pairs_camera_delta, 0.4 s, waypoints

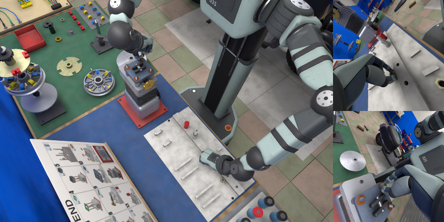R -86 -187 804, -4 48 88, 50 -75 43, 2, tips 13 28 104, 13 49 105, 5 37 56, -8 33 51. L 155 192 892, -4 48 88, 74 61 -30, 3, tips 13 -28 104, 14 -49 105, 5 -37 57, -8 -34 51. Base. Camera 880, 4 -48 -88

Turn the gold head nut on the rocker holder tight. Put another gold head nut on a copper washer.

R: position x=+0 y=+0 z=+0 rotation rx=-0.9 ry=+13.7 rz=+24.9 grip=-2 thumb thumb_x=+1 thumb_y=+9 thumb_z=-3 index index_x=+2 index_y=-11 index_z=-4 middle middle_x=+0 middle_y=+1 middle_z=-3 ring ring_x=+0 ring_y=+1 ring_z=-3 | L: position x=+0 y=-3 z=-5 grip=-3 thumb thumb_x=+1 thumb_y=-10 thumb_z=-3 index index_x=+1 index_y=+8 index_z=-3 middle middle_x=+0 middle_y=+0 middle_z=-3 ring ring_x=+0 ring_y=+0 ring_z=-2 | base forward=+0 left=+0 turn_left=+0.0
